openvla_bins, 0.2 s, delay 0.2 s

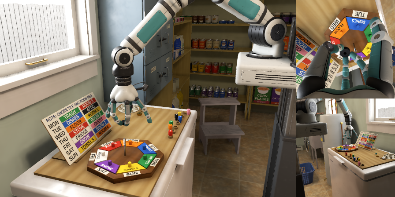R -89 86 1021, 1 95 33, -33 31 -89, 25, tips 0 -21 147, 90 -29 145, 11 16 147, -12 17 147, -90 -30 145. Base. Camera 568, -1 -95 -32

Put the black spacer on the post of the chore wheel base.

128 144 127 128 128 128 15 128 128 128 128 128 128 128 128 128 128 128 128 128 128 128 128 128 128
